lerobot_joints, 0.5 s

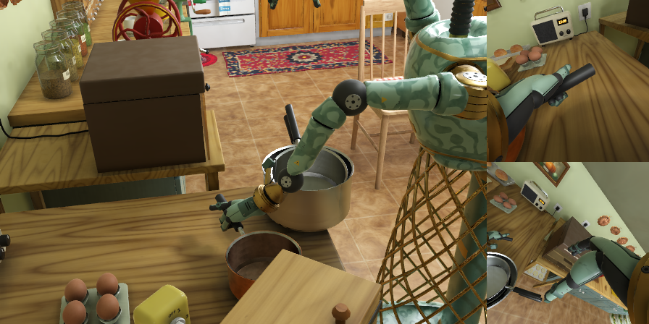R joints 163 -3 40 53 -30 -80 34, 414 -37 486, 0 0 -100, 100 0 0, 81, tips 13 -10 103, 18 89 104, 3 90 105. L joints 96 0 -10 68 -26 21 74, 557 191 35, 26 -43 -86, -85 -53 1, 0, tips 56 -80 67, 18 -38 65, 4 -41 63. Torso joints 678. Camera 432 1147 770, 8 -86 -51, -100 -7 -4
{"right_j1.pos": 162.7, "right_j2.pos": -3.3, "right_j3.pos": 39.6, "right_j4.pos": 53.4, "right_j5.pos": -30.1, "right_j6.pos": -80.0, "right_j7.pos": 33.7, "right_grip.pos": 100, "right_thumb_x.pos": 12.6, "right_thumb_y.pos": -10.3, "right_thumb_z.pos": 103.3, "right_index_x.pos": 17.8, "right_index_y.pos": 89.0, "right_index_z.pos": 104.3, "right_middle_x.pos": 3.4, "right_middle_y.pos": 89.6, "right_middle_z.pos": 105.3, "left_j1.pos": 96.1, "left_j2.pos": 0.4, "left_j3.pos": -9.6, "left_j4.pos": 68.1, "left_j5.pos": -25.9, "left_j6.pos": 20.7, "left_j7.pos": 73.5, "left_grip.pos": 0, "left_thumb_x.pos": 55.6, "left_thumb_y.pos": -79.9, "left_thumb_z.pos": 66.6, "left_index_x.pos": 18.2, "left_index_y.pos": -38.3, "left_index_z.pos": 65.4, "left_middle_x.pos": 4.1, "left_middle_y.pos": -41.1, "left_middle_z.pos": 62.9, "t1.pos": 678.1}

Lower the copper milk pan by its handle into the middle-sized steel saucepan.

{"right_j1.pos": 162.7, "right_j2.pos": -3.3, "right_j3.pos": 39.6, "right_j4.pos": 53.4, "right_j5.pos": -30.2, "right_j6.pos": -80.0, "right_j7.pos": 33.6, "right_grip.pos": 100, "right_thumb_x.pos": 12.6, "right_thumb_y.pos": -10.3, "right_thumb_z.pos": 103.3, "right_index_x.pos": 17.8, "right_index_y.pos": 89.0, "right_index_z.pos": 104.3, "right_middle_x.pos": 3.4, "right_middle_y.pos": 89.6, "right_middle_z.pos": 105.3, "left_j1.pos": 96.1, "left_j2.pos": 1.0, "left_j3.pos": -8.9, "left_j4.pos": 67.4, "left_j5.pos": -27.2, "left_j6.pos": 19.7, "left_j7.pos": 73.7, "left_grip.pos": 0, "left_thumb_x.pos": 54.5, "left_thumb_y.pos": -80.0, "left_thumb_z.pos": 66.6, "left_index_x.pos": 18.2, "left_index_y.pos": -38.3, "left_index_z.pos": 64.4, "left_middle_x.pos": 4.1, "left_middle_y.pos": -41.8, "left_middle_z.pos": 63.3, "t1.pos": 678.1}
